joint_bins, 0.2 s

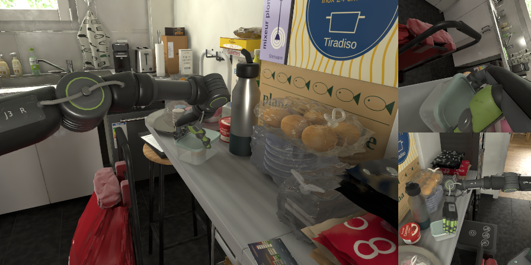R joints 104 20 -42 27 -102 82 55, 624 -334 983, 34 -8 -94, 25 97 0, 83, tips 16 -8 111, 25 104 108, 6 106 112, -11 98 111, -29 96 91. Torso joints 777. Camera -65 -634 1320, 86 34 -38, 37 -93 0

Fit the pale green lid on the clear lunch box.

127 128 128 127 128 128 128 255 128 127 128 128 130 127 128 129 128 128 127 128 128 128 128 128
